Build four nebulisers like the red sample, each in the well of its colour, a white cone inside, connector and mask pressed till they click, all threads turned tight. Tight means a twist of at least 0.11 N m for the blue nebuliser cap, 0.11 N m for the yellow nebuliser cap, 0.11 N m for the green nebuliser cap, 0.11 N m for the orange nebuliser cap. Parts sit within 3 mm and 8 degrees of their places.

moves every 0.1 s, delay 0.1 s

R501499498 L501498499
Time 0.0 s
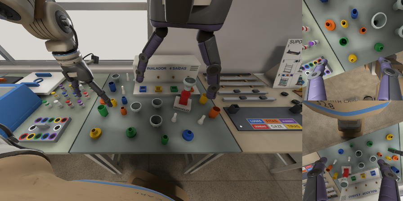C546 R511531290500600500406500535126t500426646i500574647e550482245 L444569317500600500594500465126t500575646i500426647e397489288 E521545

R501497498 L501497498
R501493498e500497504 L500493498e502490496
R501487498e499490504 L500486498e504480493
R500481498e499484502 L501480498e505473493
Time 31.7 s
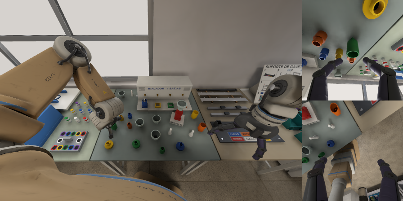C546 R575595286494600492581500441126t500426646i500574647e601493248 L439633331478585548409500458051t500534646i500467647e436535327 E521545

L499513499t500496500i500503500
L500511499t500494499i500508498
L500508498t500497500i500503500
Lt500493499i500511498
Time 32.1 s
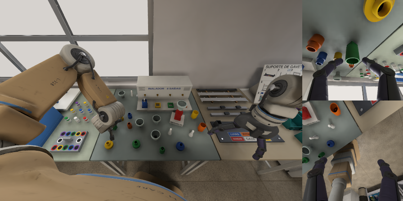C546 R575595285494600492581500441126t500426646i500574647e601493248 L439638331478585549409500458043t500530645i500471646e437540327 E521545

Lt500501501i500499501
Li500498501
Lt500496501i500503501
L500499499t500495500i500504500
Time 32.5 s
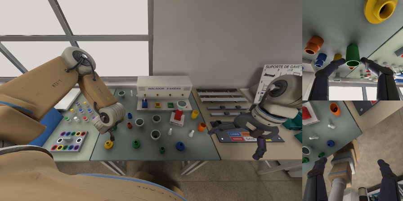C546 R575595285494600492581500441126t500426646i500574647e601493248 L439639331478585549409500458041t500530646i500472646e437540327 E521545

Lt500494500i500505500
Lt500498500i500501500
Lt500491497i500513496
Lt500483494i500525491
Lt500478491i500532486
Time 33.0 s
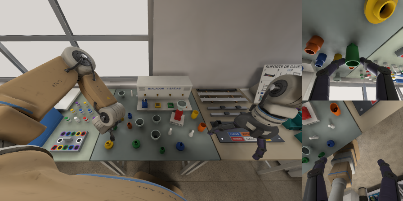C546 R575595286494600492581500441126t500426646i500574647e601493248 L439639331478585548409500458031t500524646i500476646e436540327 E521545

hold
L500494498t500478491i500532486
L500488498
L501477499t500479492
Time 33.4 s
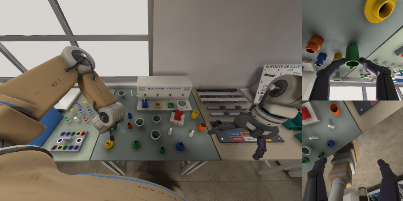C546 R575595285494600492581500441126t500426646i500574647e601493248 L439637331478585549409500459030t500523645i500476646e436539327 E521545

L502465500500501500500e497467498
L509463503500503500500e504458495
L520471507500507500500e506464494
L531482513500511501500e505479495
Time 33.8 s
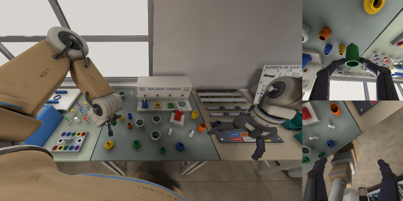C546 R575596286494600492581500441126t500426646i500574647e601493249 L443625333481585549407500464030t500523646i500476646e438524325 E521545

L541490518500514500500e501494498
L545497520500516500500
L545499521500517500500
L546499521500517500500
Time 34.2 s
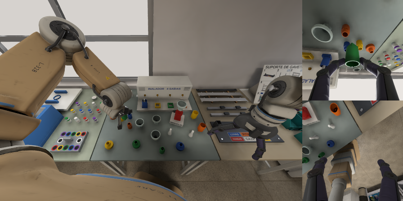C546 R575595286494600492581500441126t500426646i500574647e601493249 L462622343492585552401499485030t500523646i500476646e439523325 E521545

L547498521501518499500e500509502
L547498521501518499500e496518504
L546499522500517499500
L545499522500517499500
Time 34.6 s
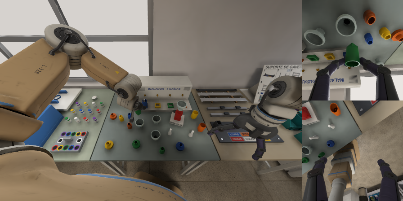C546 R575596285494600492581500441126t500426646i500574647e601493249 L483622352505585552401499511030t500523646i500476646e440528326 E521545

L547498522501518499500
L546499522501517499500
L545499521500517499500e519507499
L546498521500517499500e524505497
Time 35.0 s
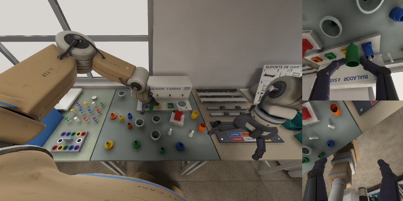C546 R575596285494600492581500441126t500426646i500574647e601493248 L504622363519585549407500536030t500523646i500476646e446530325 E521545

L546499522501517499500
L547499522501518499500
L545499522500517500500e530523493
L541501520500515500500e534526489
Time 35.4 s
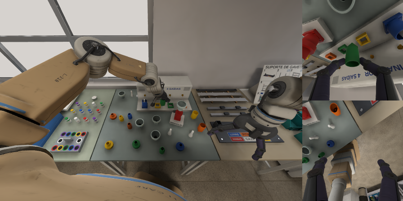C546 R574596285494600492581500441126t500426646i500574647e601493248 L524622373530585543419500558030t500523646i500476646e458536323 E521545

L534505517500513499500e536524485
L523506511501509499500e530522486
L512508505501505499500
L503512500
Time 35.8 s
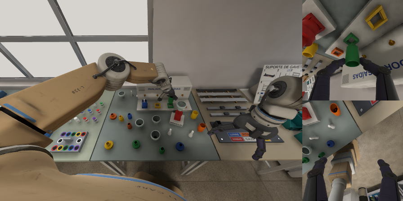C546 R574596285494600492581500441126t500426646i500574647e601493248 L535626378537585538428500569030t500523646i500476646e470544317 E521545

L499507499
L498503499
L498501498501500500500
L497499498
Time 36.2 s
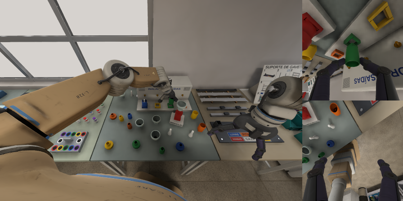C546 R574596285494600492581500441126t500426646i500574647e601493248 L536628378537585538428500570030t500523646i500476646e471547317 E521545

hold
hold
L498502498
L498505497
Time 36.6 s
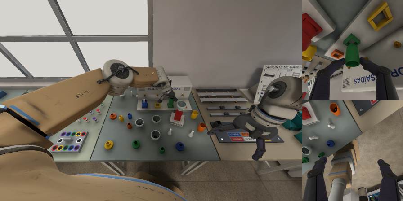C546 R574596285494600492581500441126t500426646i500574647e601493248 L536629378537585538428500570030t500523646i500476646e471547317 E521545

L498506497
L498506498
L498507498
L498507497
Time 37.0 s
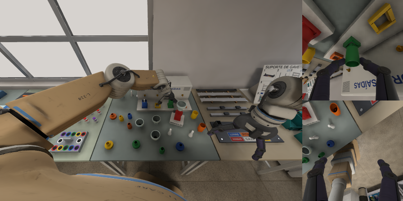C546 R574596285494600492581500441126t500426646i500574647e601493248 L536632378537585538428500570030t500523646i500476646e471550316 E521545

L498506498
L498506498
L498503498
hold
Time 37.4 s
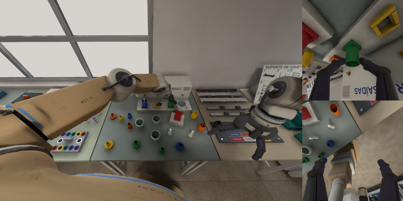C546 R574596285494600492581500441126t500426646i500574647e601493248 L536635378537585538428500570030t500523646i500476646e473553315 E521545

hold
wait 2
L496499497
hold
hold
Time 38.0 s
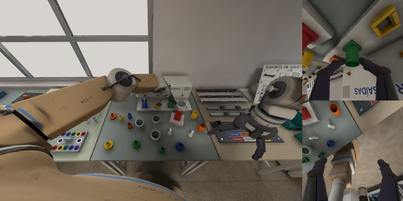C546 R574596285494600492581500441126t500426646i500574647e601493249 L535635378537585538428500570030t500523645i500476646e472552315 E521545

hold
Lt500489497i500517495
Lt500500499i500501500
Lt500502500i500498500
Lt500504500i500496500
